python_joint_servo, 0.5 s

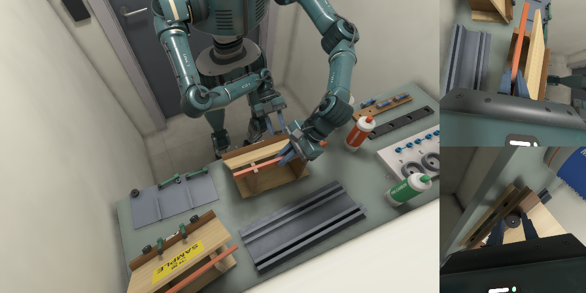R joints 66 7 -114 108 9 -99 -30, 415 12 72, 81 -5 -58, 37 82 44, 35. L joints 76 3 -70 48 -85 72 -54, 578 -84 194, -4 -58 -81, -100 6 1, 9. Torso joints 484. Base. Camera 839 -321 842, -51 12 -86, 38 92 -10
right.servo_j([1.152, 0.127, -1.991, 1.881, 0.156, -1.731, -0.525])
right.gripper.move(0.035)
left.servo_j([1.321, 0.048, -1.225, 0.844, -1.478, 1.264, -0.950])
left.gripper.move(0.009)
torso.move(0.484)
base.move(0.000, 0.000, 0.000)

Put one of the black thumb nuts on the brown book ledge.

right.servo_j([1.431, -0.044, -2.259, 1.883, 0.427, -1.634, -1.301])
left.servo_j([1.321, 0.046, -1.225, 0.841, -1.478, 1.264, -0.950])
left.gripper.move(0.000)
